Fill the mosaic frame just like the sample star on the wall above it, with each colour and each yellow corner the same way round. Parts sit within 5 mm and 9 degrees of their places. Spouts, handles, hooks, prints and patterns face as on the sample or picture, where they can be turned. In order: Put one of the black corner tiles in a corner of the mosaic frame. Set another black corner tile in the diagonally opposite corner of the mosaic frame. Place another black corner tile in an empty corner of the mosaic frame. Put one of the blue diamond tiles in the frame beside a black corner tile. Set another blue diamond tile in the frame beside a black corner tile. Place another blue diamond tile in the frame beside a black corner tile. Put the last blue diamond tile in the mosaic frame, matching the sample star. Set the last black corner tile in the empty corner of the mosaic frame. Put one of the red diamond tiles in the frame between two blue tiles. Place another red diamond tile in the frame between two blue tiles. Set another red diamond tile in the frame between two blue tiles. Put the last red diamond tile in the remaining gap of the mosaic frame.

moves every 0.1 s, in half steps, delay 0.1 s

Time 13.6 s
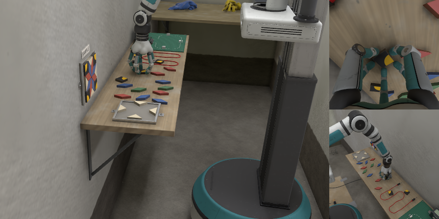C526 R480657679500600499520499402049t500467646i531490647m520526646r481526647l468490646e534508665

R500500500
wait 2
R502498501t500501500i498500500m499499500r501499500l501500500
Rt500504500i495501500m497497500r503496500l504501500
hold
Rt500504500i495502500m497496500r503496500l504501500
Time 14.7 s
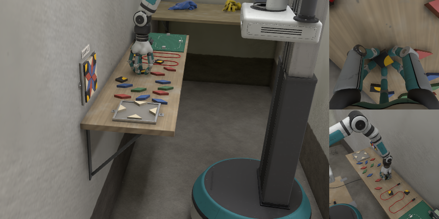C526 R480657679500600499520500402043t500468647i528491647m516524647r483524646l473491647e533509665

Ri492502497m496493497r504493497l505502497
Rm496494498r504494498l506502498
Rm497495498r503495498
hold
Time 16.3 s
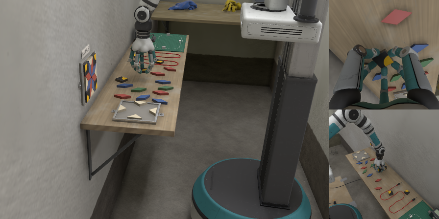C526 R482647653501600500514500401040t500469646i527492646m515522646r485522646l473491646e536498651

R515498388498508501500
R515498388498508499500
R515498388498508499500t500506498m500495498l506501498
R515498390498506499500
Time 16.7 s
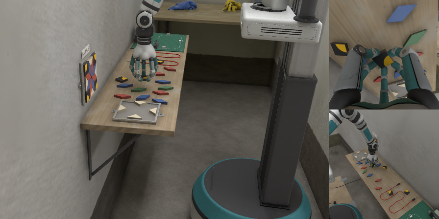C526 R485647629501600499508499400040t500469646i527491646m515522646r485522646l474491646e537497637

R515498390499506498500
R515498388500508500500
R513498389498508501500
R513498390498508499500
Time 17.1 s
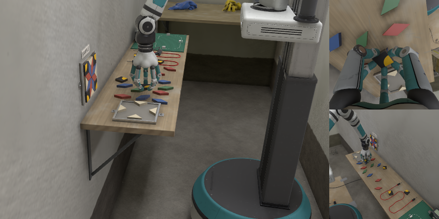C526 R487647604502600499503499400040t500469647i527491646m516522646r485522646l474491646e539498623

R513498389498508499500
R515498388498508499500
R515498388498506501500
R514502392498506501500
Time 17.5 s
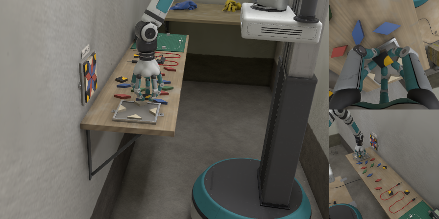C526 R490647579503600498496499400040t500469647i527491646m516522646r485522646l474491646e542502610

R515508403498506499500
R512510416498506499500m501495499r500494498
R508512440
R507512465500502500500
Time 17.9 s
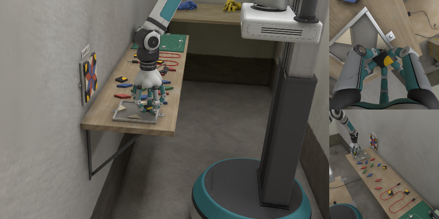C526 R492649559503600498492498400040t500469647i527491646m516522646r485522646l474491646e545508599

R505508486
R501504498498502501500
R501500502
hold
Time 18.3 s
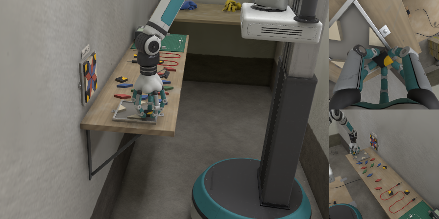C526 R492652555503600498491498400040t500469647i527491646m516522646r485522646l474491646e545511596

hold
R502498499498498499500
R499502498497498497500
R500504500
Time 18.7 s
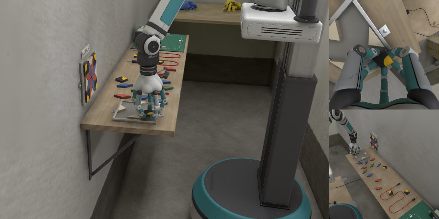C526 R492652555504600496492497400040t500469647i527491646m516522646r485522646l474491646e544511596

R502506501499500498500
R502504501
R502502501
R504500499
